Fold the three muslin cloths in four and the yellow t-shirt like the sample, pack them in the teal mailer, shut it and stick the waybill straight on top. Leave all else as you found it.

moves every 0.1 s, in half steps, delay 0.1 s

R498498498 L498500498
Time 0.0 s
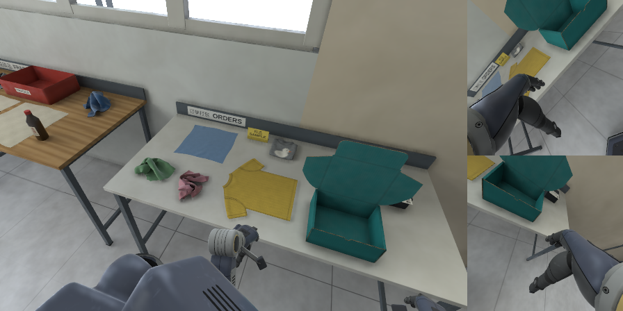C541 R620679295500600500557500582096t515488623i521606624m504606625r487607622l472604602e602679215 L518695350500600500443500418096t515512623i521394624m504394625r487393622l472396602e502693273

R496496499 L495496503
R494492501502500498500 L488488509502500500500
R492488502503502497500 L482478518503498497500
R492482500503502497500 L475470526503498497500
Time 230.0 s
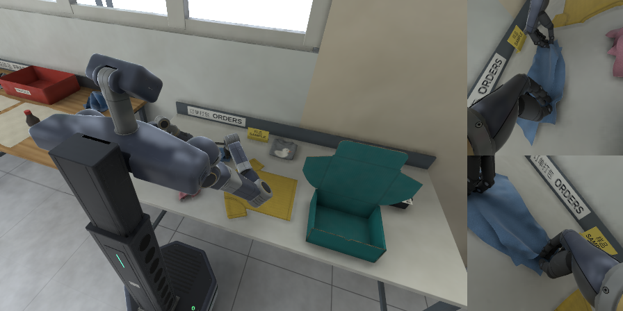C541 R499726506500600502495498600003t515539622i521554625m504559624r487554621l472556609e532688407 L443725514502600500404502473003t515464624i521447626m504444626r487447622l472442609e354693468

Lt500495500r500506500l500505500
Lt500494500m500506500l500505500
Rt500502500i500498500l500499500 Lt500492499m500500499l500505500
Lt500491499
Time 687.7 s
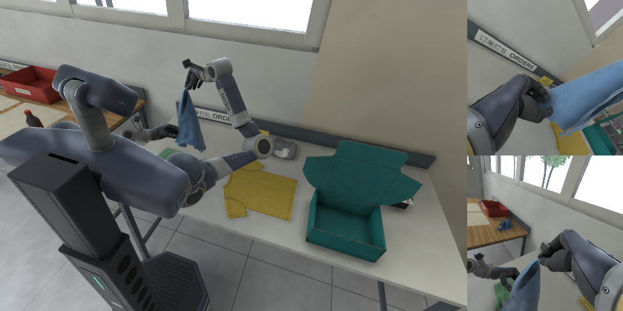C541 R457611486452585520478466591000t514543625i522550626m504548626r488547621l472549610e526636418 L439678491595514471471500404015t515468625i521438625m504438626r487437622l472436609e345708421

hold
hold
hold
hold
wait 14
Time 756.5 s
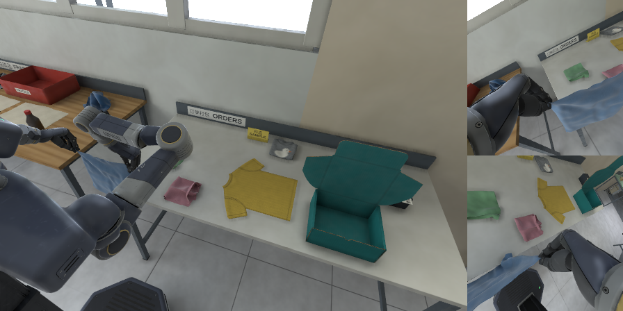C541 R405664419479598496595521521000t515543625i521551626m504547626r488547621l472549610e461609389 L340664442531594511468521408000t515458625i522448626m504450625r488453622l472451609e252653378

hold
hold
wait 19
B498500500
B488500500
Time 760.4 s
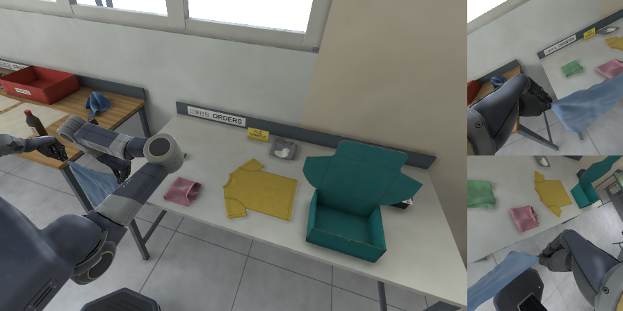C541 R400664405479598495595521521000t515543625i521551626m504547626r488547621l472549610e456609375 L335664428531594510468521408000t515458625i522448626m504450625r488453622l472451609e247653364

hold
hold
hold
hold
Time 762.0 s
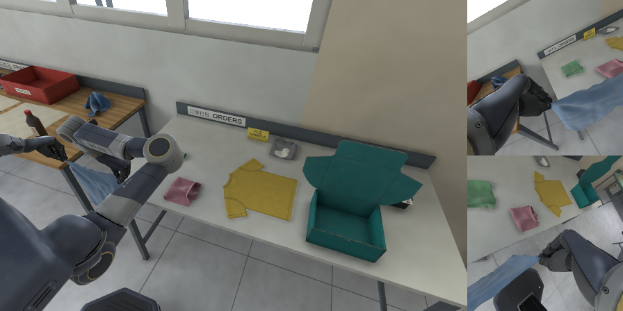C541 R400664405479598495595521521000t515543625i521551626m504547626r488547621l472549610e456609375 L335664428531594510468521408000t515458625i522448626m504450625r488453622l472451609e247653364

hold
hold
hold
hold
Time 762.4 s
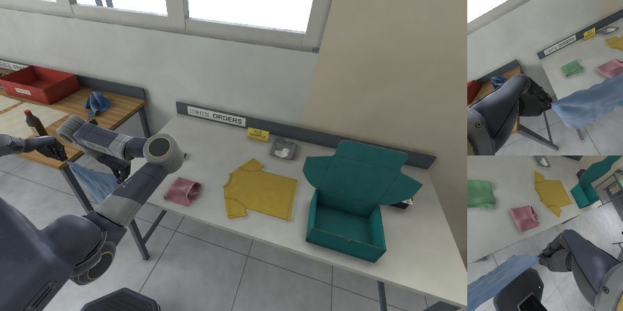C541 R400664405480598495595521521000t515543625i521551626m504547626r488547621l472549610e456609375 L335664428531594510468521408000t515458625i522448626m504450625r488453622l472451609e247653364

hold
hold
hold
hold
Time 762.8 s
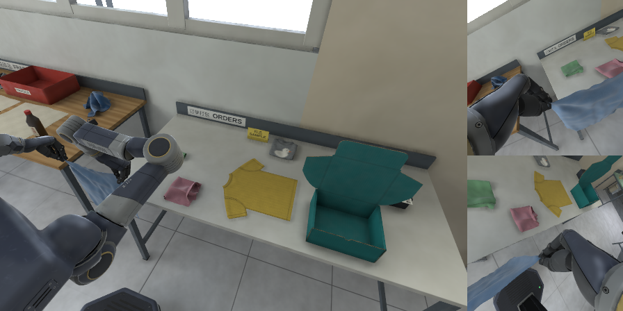C541 R400664405480598495595521521000t515543625i521551626m504547626r488547621l472549610e456609375 L335664428531594510468521408000t515458625i522448626m504450625r488453622l472451609e247653364

hold
hold
hold
hold
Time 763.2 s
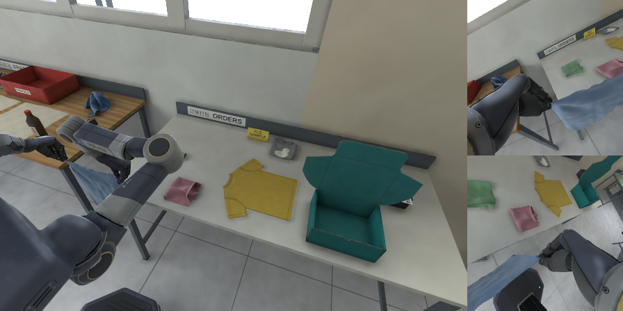C541 R400664405480598495595521521000t515543625i521551626m504547626r488547621l472549610e456609375 L335664428531594510468521408000t515458625i522448626m504450625r488453622l472451609e247653364

hold
hold
hold
hold
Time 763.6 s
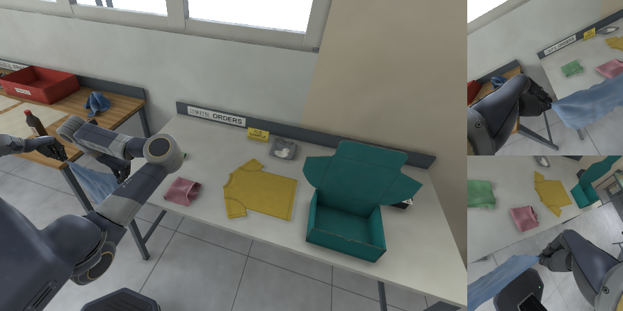C541 R400664405480598495595521521000t515543625i521551626m504547626r488547621l472549610e456609375 L335664428531594510468521408000t515458625i522448626m504450625r488453622l472451609e247653364

hold
hold
hold
hold
B502500500
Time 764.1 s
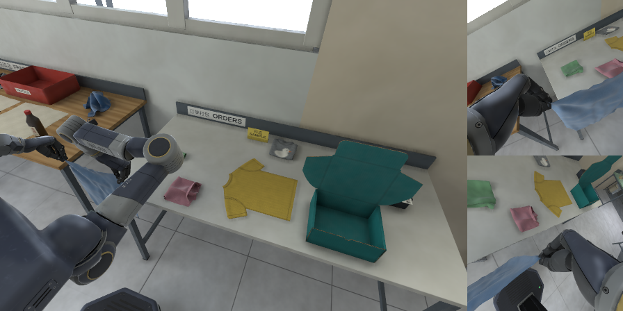C541 R400664405480598495595521521000t515543625i521551626m504547626r488547621l472549610e456609375 L335664428531594510468521408000t515458625i522448626m504450625r488453622l472451609e247653364

B512501500
B525501500
B533501500
B532501500
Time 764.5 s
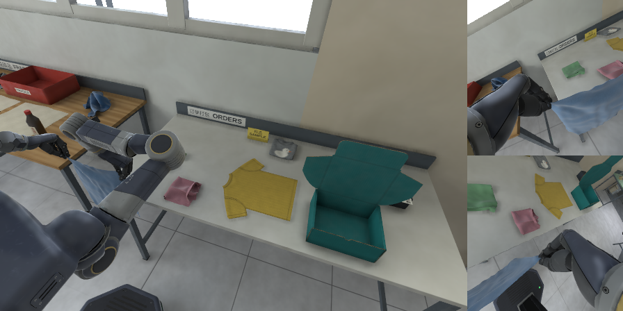C541 R402663413480598496595521521000t515543625i521551626m504547626r488547621l472549610e459609383 L337663436531594511468521408000t515458625i522448626m504450625r488453622l472451609e249653373

B523501500
hold
hold
hold
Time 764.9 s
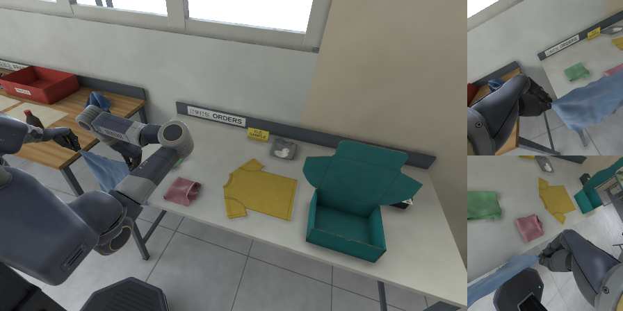C541 R405664421479598495595521521000t515543625i521551626m504547626r488547621l472549610e461609389 L340664443531595510468520408000t515458625i522448626m504450625r488453622l472451609e251653378

hold
hold
hold
hold
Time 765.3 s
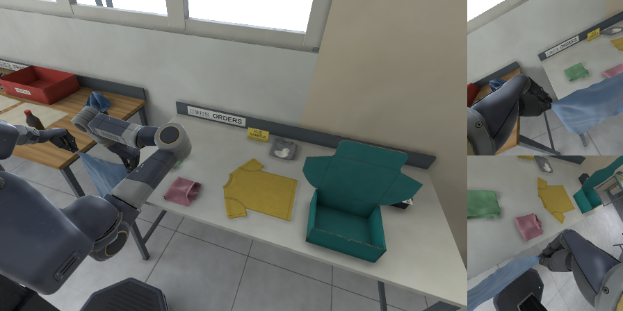C541 R404664420479598495595521521000t515543625i521551626m504547626r488547621l472549610e460609389 L340664442531594510468521408000t515458625i522448626m504450625r488453622l472451609e251653378

hold
hold
hold
hold
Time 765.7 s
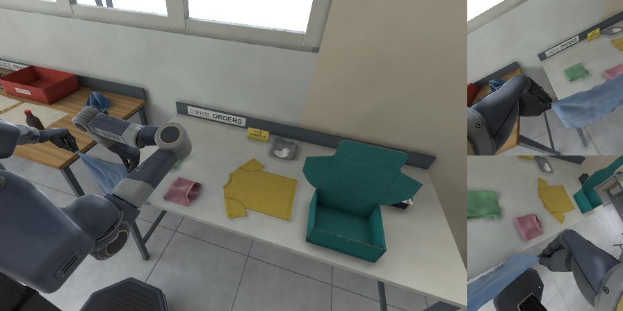C541 R404663419480598496595521521000t515543625i521551626m504547626r488547621l472549610e460609389 L339664441531594511468521408000t515458625i522448626m504450625r488453622l472451609e251653378

hold
R502502502 L502502502
R505506505 L505504505
R508508510 L508508510
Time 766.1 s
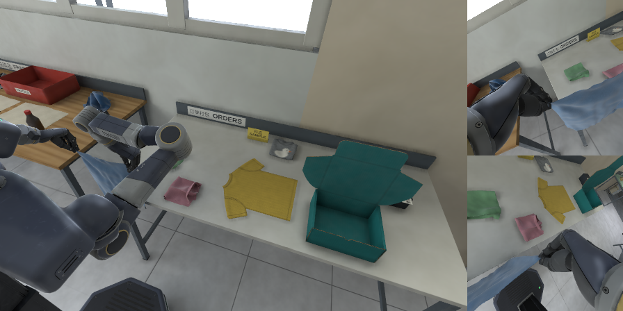C541 R404664420479598495595521521000t515543625i521551626m504547626r488547621l472549610e460609389 L340664442531594511468521408000t515458625i522448626m504450625r488453622l472451609e251653378

R509510514 L509512514
R511512520 L511512520
R511512524 L511510524
R511508524 L509506525
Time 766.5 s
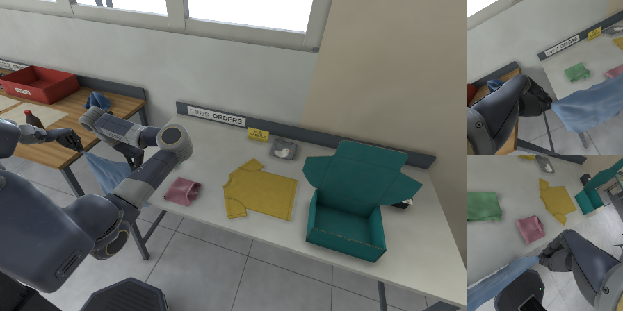C541 R407667425479598495595521521000t515543625i521551626m504547626r488547621l472549610e461612390 L342667447531594510468521408000t515458625i522448626m504450625r488453622l472451609e253655384

R511502524 L509502525
R511500524 L512500526
R512500526 L512500526e509488531
R512500528 L510500526
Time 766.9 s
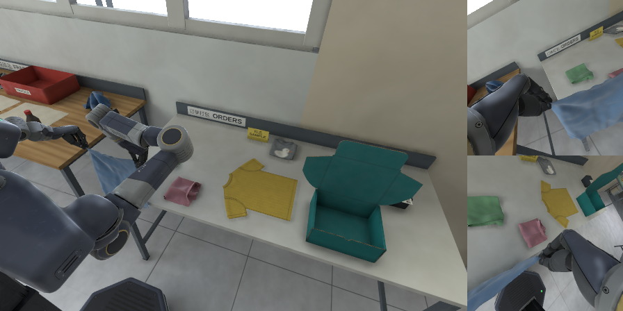C541 R409667430479598495595521521000t515543625i521551626m504547626r488547621l472549610e461613390 L344668453531594510468521408000t515458625i522448626m504450625r488453622l472451609e254654388

R512500528e495498503 L510498528
R510500528 L512498528
R510500526 L512500526
R512502526 L512502526502500500500
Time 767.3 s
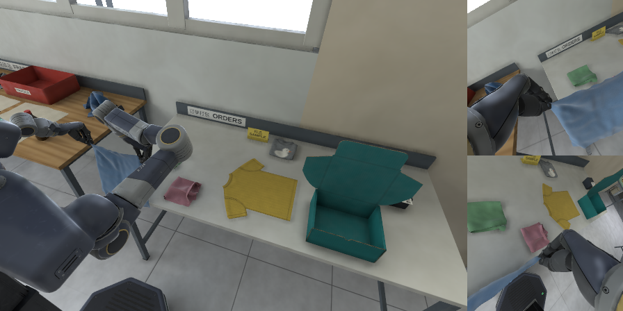C541 R411668437479598495595521521000t515543625i521551626m504547626r488547621l472549610e460613391 L346668460531594510468521408000t515458625i522448626m504450625r488453622l472451609e256653394

R512502528 L512500528
R512502528 L512502528504500499500
R512502528 L510502526
R512504528 L510504526504500499500e510500518
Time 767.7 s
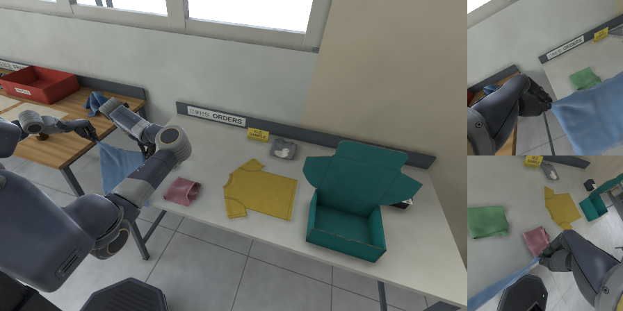C541 R414669445479598495595521521000t515543625i521551626m504547626r488547621l472549610e459615392 L349669467532594512468522408000t515458625i522448626m504450625r488453622l472451609e259653400

R512504526 L512502528504500499500e511500520
R512504526 L512504526504500499500e513504520
R512504526 L511504524504500499500e512506518
R509506525 L509506523e512504518
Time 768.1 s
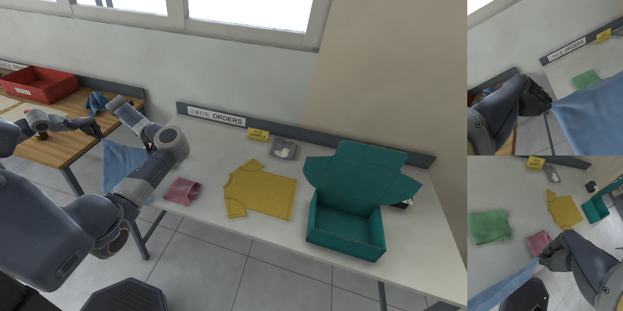C541 R416670451479598495595521521000t515543625i521551626m504547626r488547621l472549610e457616393 L351670473532594514468525409000t515458625i522448626m504450625r488453622l472451609e261654403

R509508523 L509506523504500499500e512504516
R511510520 L509508523
R511510520 L511512520504500499500
R509514521 L510516518504500499500
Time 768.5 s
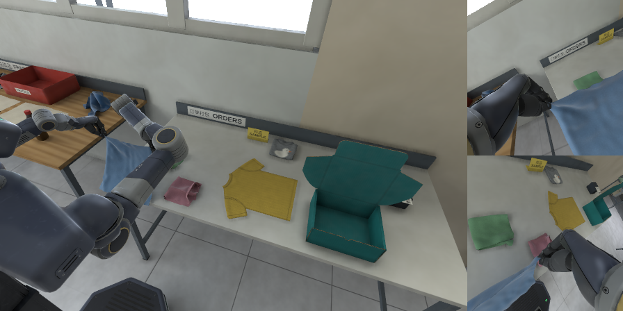C541 R418672456479598495595521521000t515543625i521551626m504547626r488547621l472549610e456617395 L353672479533593516468527409000t515458625i522448626m504450625r488453622l472451609e263655406

R508518519 L508516519504500499500
R508520519e489506506 L508518519
R508522519 L508520519504498499500
R508522519 L508524517
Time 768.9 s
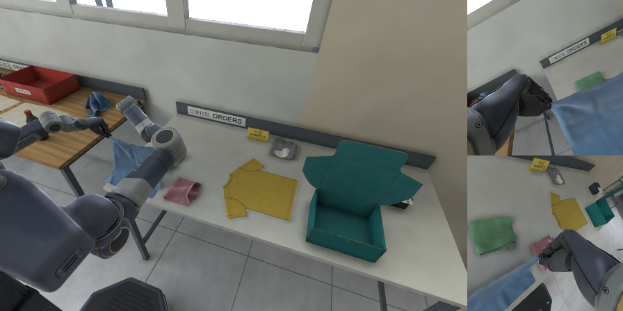C541 R419676461480598495595521521000t515543625i521551626m504547626r488547621l472549610e454619396 L355676484533593518468529410000t515458625i522448626m504450625r488453622l472451609e265658408

R508524517 L508524517503500497500
R510526516 L508524517
R510526516 L508526517504500499500e510512506
R508526517 L508526517
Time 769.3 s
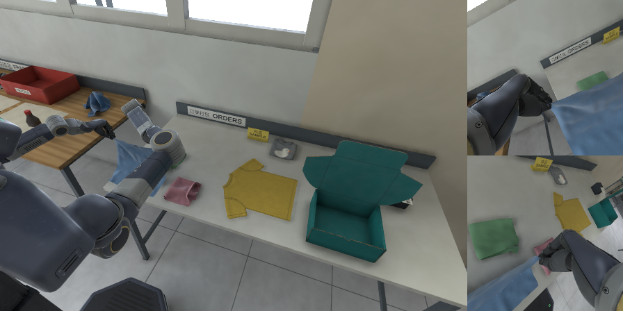C541 R421682466479598495595521521000t515543625i521551626m504547626r488547621l472549610e452623398 L356682488535592520468531410000t515458625i522448626m504450625r488453622l472451609e267662409

R507526515 L507526515504500499500
R507526515 L507526515504500499500
R507526515 L507526515
R507524515 L507524515502500500500
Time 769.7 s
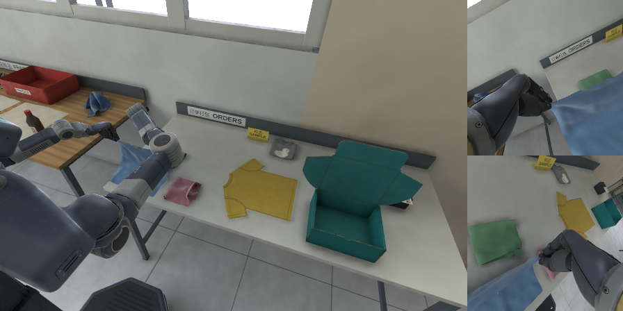C541 R422688470479598495595521521000t515543625i521551626m504547626r488547621l472549610e450627400 L358688492535591522469533411000t515458625i522448626m504450625r488453622l472451609e270665410

R507524513 L507524513
R506522511 L506522511
R504520509 L504518507
R503516505 L503514505
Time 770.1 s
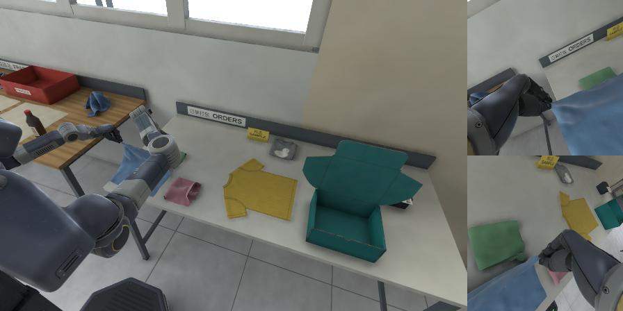C541 R424693473479598495595521521000t515543625i521551626m504547626r488547621l472549610e448630401 L359693496535591522468534411000t515458625i522448626m504450625r488453622l472451609e272668411

R504508501 L503510503
R502504500
hold
hold
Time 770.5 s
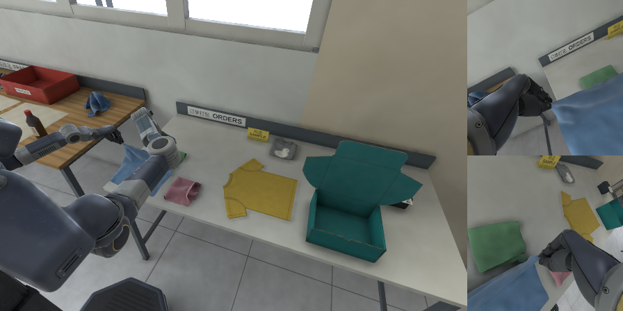C541 R424695474480598495595521521000t515543625i521551626m504547626r488547621l472549610e447632402 L359695497535591522468534411000t515458625i522448626m504450625r488453622l472451609e273669411

hold
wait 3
R501500494502500500500 L501500494502500500500
R499502488503498497500 L499502488
R499504484507496496500e513492495 L498506482502500500500e494504489
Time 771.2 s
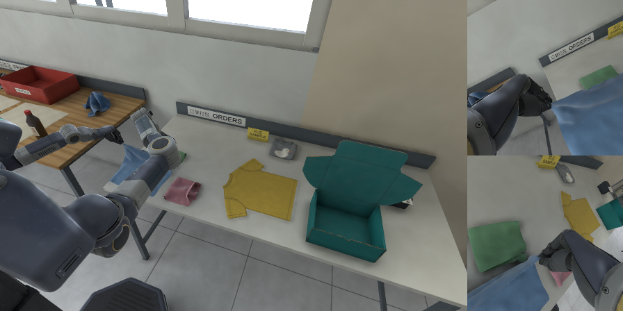C541 R424696473480598496595520522000t515543625i521551626m504547626r488547621l472549610e448632401 L359696496536591523469535412000t515458625i522448626m504450625r488453622l472451609e273670410

R496506480509496494500 L495508477
R495508477509496494500 L494510473502500500500
R492510473511494494500 L494510471
R494512471509494496500 L492510471502500500500
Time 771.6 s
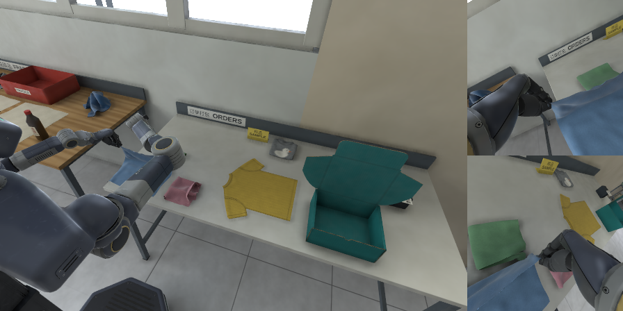C541 R423698470484599502595515526000t515543625i521551626m504547626r488547621l472549610e451631400 L358698491536590524469536412000t515458625i522449626m504450625r488453622l472451609e271672407

R493512469507496496500 L491512469
R491512467507496496500 L493512469502500500500
R489510468509496494500e507496496 L493510469
R491512467507496494500e505494497 L493510469502500500500
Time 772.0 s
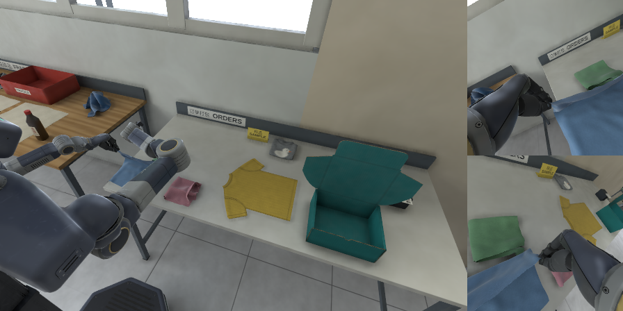C541 R420701463489599509595508531000t515543625i521551626m504547626r488547621l472549610e456630397 L355701484536590525469537412000t515458625i522449626m504450625r488453622l472451609e269678398

R491512467507496496500 L491510469
R491512467507496496500 L492512471502500500500
R491512467507496494500 L492512471
R493514469507496494500 L494514471
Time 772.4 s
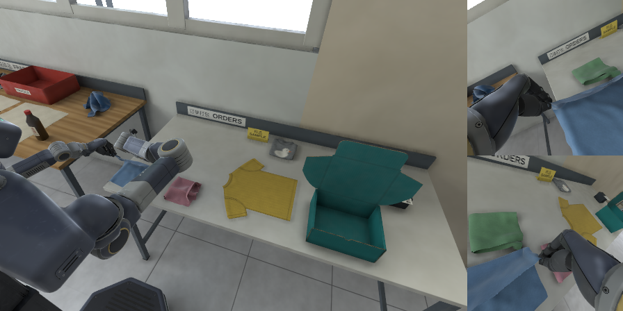C541 R418703457491599513594504534000t514543625i521551626m504547626r488547621l472549610e457630397 L353703479537589527469539413000t515458625i522449626m504450625r488453622l472451609e268680392

R491514469507496496500 L494514471502500500500
R491514469509496496500 L494514471e494506471
R491516469509496496500 L492514471e492502473
R492518471509496494500e495502503 L492514473
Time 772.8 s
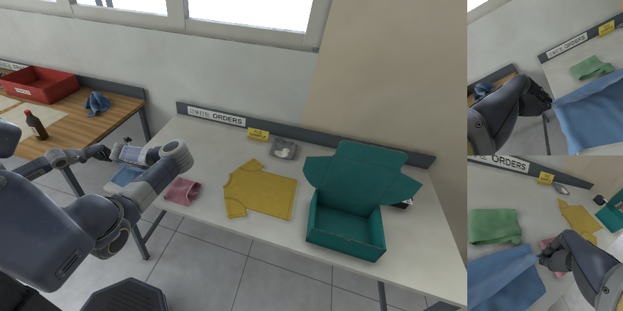C541 R416707451494598520593498537000t514542625i521551626m504547626r488547621l472549610e458631396 L352707473537589527470539413000t515458625i522449626m504450625r488453622l472451609e267683385

R492518471509496494500e489504506 L494516473
R492516471509496494500e495506503 L494516473502500500500
R494518471509496496500e495512503 L492518473
R492520471509496494500e491514506 L492518473
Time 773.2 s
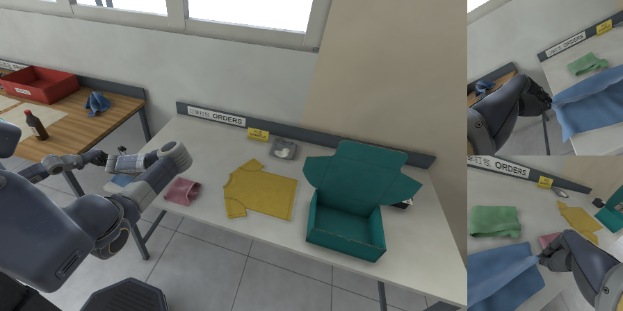C541 R415711445498597526592491539000t514542625i521551626m504547626r488547621l472549610e457632397 L350711468537589528470540413000t515458625i522449626m504450625r488453622l472451609e266685377

R492518473509496494500e489514506 L494516475
R492520475507496496500e487512507 L495520477
R495516479505496497500e493512504 L496514480
R496512482505496497500e491512504 L497510484502502500500
